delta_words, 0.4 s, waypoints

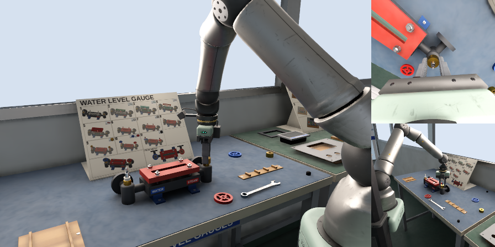R 68 330 847, 0 100 0, 23 0 97, 28. Camera 1262, 0 24 97, 100 0 0

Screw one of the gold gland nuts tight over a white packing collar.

R up 1 cw 14 open 15
